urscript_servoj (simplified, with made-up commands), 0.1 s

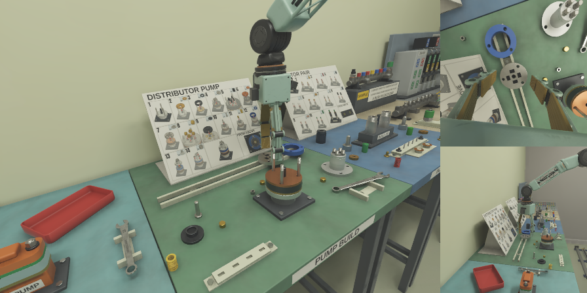R joints 45 42 84 0 55 121, 649 -620 55, 0 0 -100, -24 97 0, 103. Torso joints 9. Base. Camera 695 54 344, 17 -91 -37, -99 -15 -9
servoj([0.7864, 0.7316, 1.4594, 0.0020, 0.9516, 2.1082])
rq_move(106)
set_torso([0.009])
set_base([0.000, 0.000, 0.0000])

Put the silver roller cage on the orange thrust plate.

servoj([0.7865, 0.7426, 1.4695, 0.0022, 0.9292, 2.1046])
rq_move(141)
set_base([0.000, 0.000, 0.0001])
